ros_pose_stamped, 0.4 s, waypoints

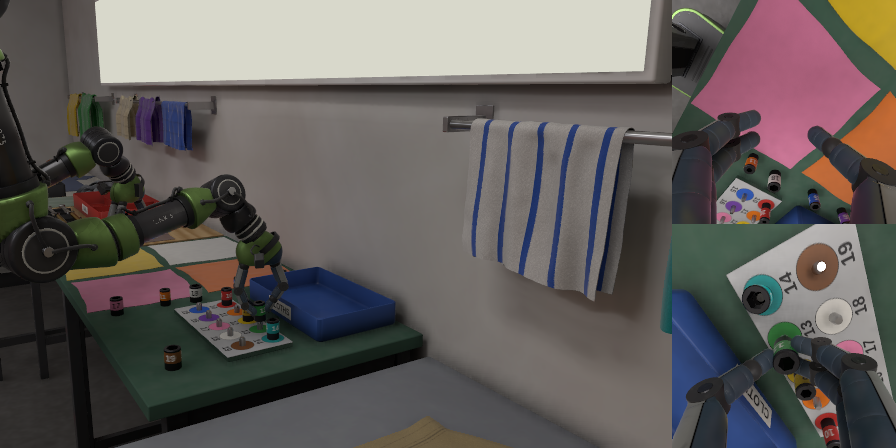R 554 -159 62, 0 0 -100, -94 34 0, 12, tips 0 -15 144, 12 15 147, -12 13 146. L 416 268 134, 0 0 -100, 85 53 0, 45, tips 0 32 145, 12 -30 147, -12 -30 147. Base. Camera 41 -1241 487, 53 82 -21, 84 -54 0
right_pose: {position: {x: 0.5539, y: -0.1587, z: 0.0615}, orientation: {x: -0.572, y: 0.820, z: 0.002, w: 0.001}}
right_gripper: {position: 0.0119}
right_thumb: {thumb_x: 0.0000, thumb_y: -0.0151, thumb_z: 0.1442}
right_index: {index_x: 0.0115, index_y: 0.0150, index_z: 0.1467}
right_middle: {middle_x: -0.0115, middle_y: 0.0127, middle_z: 0.1461}
left_pose: {position: {x: 0.4160, y: 0.2683, z: 0.1338}, orientation: {x: 0.484, y: 0.875, z: -0.001, w: 0.000}}
left_gripper: {position: 0.0450}
left_thumb: {thumb_x: 0.0000, thumb_y: 0.0317, thumb_z: 0.1453}
left_index: {index_x: 0.0115, index_y: -0.0304, index_z: 0.1467}
left_middle: {middle_x: -0.0115, middle_y: -0.0304, middle_z: 0.1467}
base: {forward: 0.0000, left: 0.0000, turn_left: 0.000}

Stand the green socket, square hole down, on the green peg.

right_pose: {position: {x: 0.5542, y: -0.1589, z: 0.0524}, orientation: {x: -0.573, y: 0.820, z: 0.002, w: 0.001}}
right_gripper: {position: 0.0000}
right_thumb: {thumb_x: 0.0000, thumb_y: -0.0032, thumb_z: 0.1395}
right_index: {index_x: 0.0115, index_y: 0.0021, index_z: 0.1417}
right_middle: {middle_x: -0.0115, middle_y: 0.0033, middle_z: 0.1425}
left_pose: {position: {x: 0.4157, y: 0.2682, z: 0.1339}, orientation: {x: 0.484, y: 0.875, z: -0.001, w: 0.001}}
left_gripper: {position: 0.0453}
left_thumb: {thumb_x: 0.0000, thumb_y: 0.0320, thumb_z: 0.1454}
left_index: {index_x: 0.0115, index_y: -0.0307, index_z: 0.1468}
left_middle: {middle_x: -0.0115, middle_y: -0.0307, middle_z: 0.1468}
base: {forward: 0.0001, left: 0.0000, turn_left: 0.000}
